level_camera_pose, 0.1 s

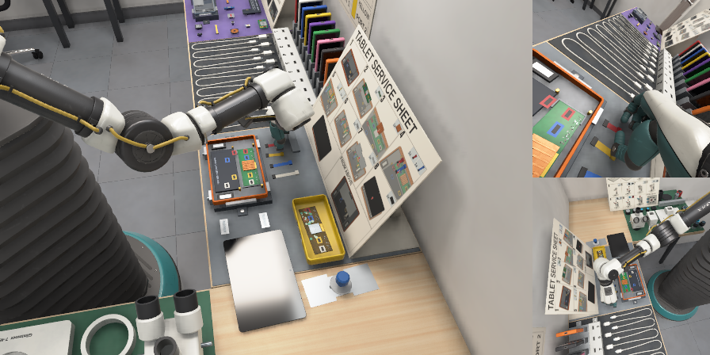R 12 770 765, 0 100 0, -18 0 98, 6, tips 17 32 106, 18 62 107, 6 44 74, -10 40 67, -22 39 60. Base. Camera 1541, -1 77 64, 100 2 0
R503693441500600500482500598006t500500500i500500500m500500500r500500500l500500500 B500500500

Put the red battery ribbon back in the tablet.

R504696441500600500482500598006r500499500
